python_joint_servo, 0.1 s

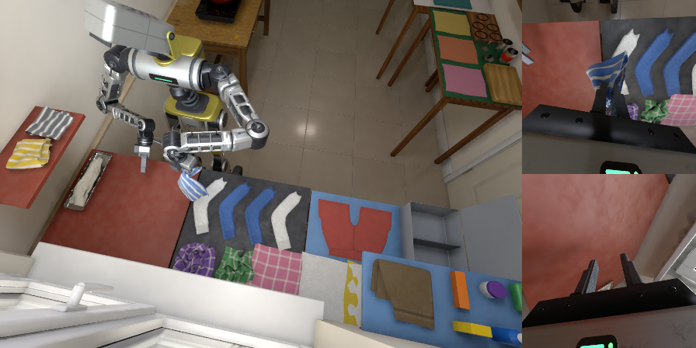R joints 14 35 -63 130 -17 -85 -51, 371 -111 887, 75 0 -67, 58 50 64, 41. L joints 87 46 -79 112 93 -98 -125, 399 165 1059, -3 -3 -100, 20 98 -3, 10. Torso joints 475. Base. Camera 780 551 1980, -43 -9 -90, -24 97 2
right.servo_j([0.236, 0.612, -1.106, 2.266, -0.304, -1.484, -0.892])
right.gripper.move(0.041)
left.servo_j([1.519, 0.800, -1.377, 1.958, 1.631, -1.716, -2.185])
left.gripper.move(0.010)
torso.move(0.475)
base.move(0.000, 0.000, 0.000)

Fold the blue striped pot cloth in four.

left.servo_j([1.518, 0.800, -1.377, 1.958, 1.630, -1.715, -2.186])
left.gripper.move(0.005)
